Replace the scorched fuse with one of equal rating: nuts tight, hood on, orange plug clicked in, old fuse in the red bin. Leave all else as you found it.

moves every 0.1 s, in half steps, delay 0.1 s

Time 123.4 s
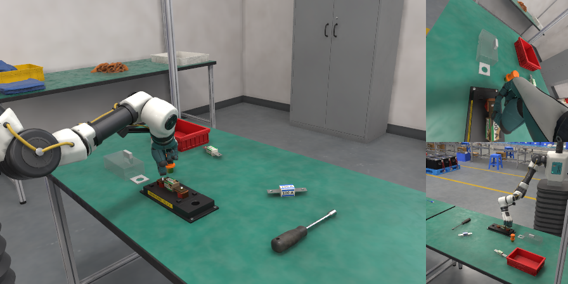C520 R457614489507599492479509597000t518541605i520552607m507545562r490543556l478542551e403565417

R497484499502514499500i500497499
R499484498503524497500t500500499i499500500m500500503r500500502l500499501
R499488498503532497500t500494502i499506501m500499506r500499503l501498505
R496492500503534497500t500490502i499510501m500497508r500498508l501497506
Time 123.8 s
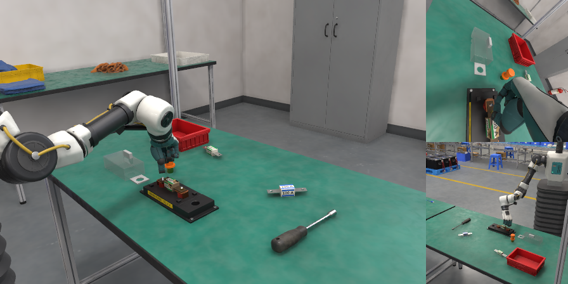C520 R457612489507599492492508599000t518540605i519553607m507545564r490542557l478541551e402566414

R497492499503534497500i499509500m500499508r500499505l501498506
R497494499501534497500i499505500
R497494499501534497500t500498499m500501503r500500502
R497496499503534497500r500499503l500500502
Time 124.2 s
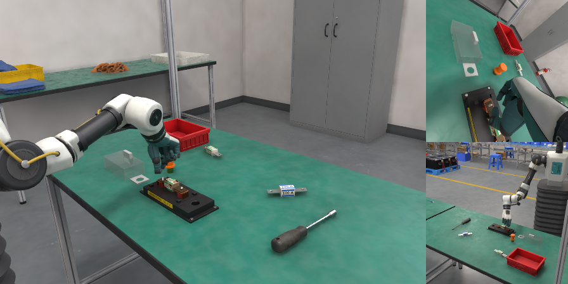C520 R457611489507599492519506598007t518531607i518563608m507543573r490541563l479539558e397569412

R497494499503534497500r500500502
R497494499503534497500r500500502
R498494501503534497500r500500501
R497494499501536497500
